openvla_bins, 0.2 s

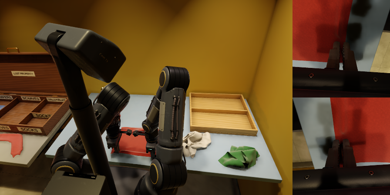R 37 314 1036, 6 83 56, 17 -56 81, 5. L -165 303 1077, 7 83 56, -18 56 -81, 5. Base. Camera 1634, -7 -83 -56

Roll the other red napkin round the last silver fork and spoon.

128 128 128 128 128 127 12 128 128 128 128 127 127 12 128 128 128
